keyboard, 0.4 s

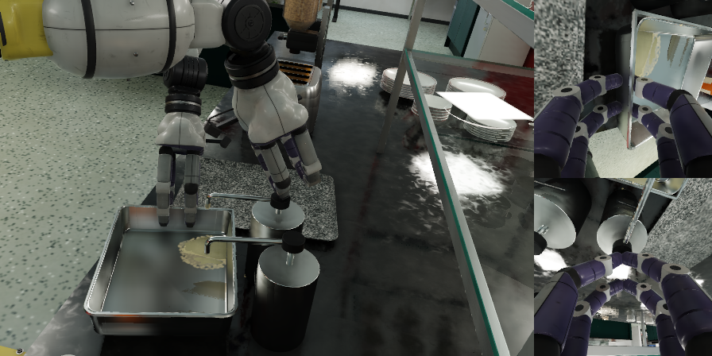R 102 460 744, 40 91 14, -33 0 94, 0, tips 29 -11 233, 29 8 233, -29 10 233, -29 -9 233. L -137 633 819, 5 81 -58, 7 -59 -81, 1, tips 29 13 233, 29 -13 233, -29 -13 233, -29 13 233. Camera 1606, 6 53 85, 99 -11 0

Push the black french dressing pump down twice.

R> r36 L> x1
